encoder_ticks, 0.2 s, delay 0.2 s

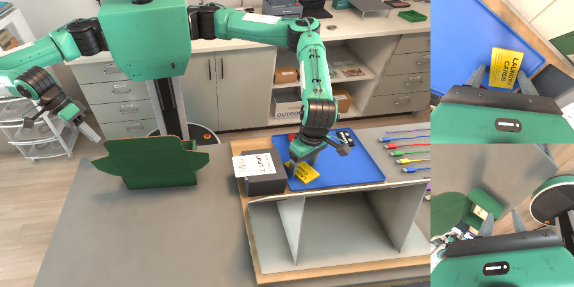R joints 83 62 -74 121 -85 73 -70, 524 -205 128, 19 42 -89, -73 -54 -41, 41. L joints 95 47 -103 68 97 -82 41, 712 420 35, 0 -1 -100, 35 -94 1, 74. Torso joints 507. Base. Camera 1164 92 659, -70 9 -71, 18 98 -5
2997,2751,1205,3425,1085,2878,1248,41,3133,2584,876,2824,3152,1111,2514,74,507,0,0,2048

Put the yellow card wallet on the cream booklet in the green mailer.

2998,2751,1205,3424,1086,2879,1248,41,3129,2584,878,2824,3150,1112,2514,70,507,0,0,2048
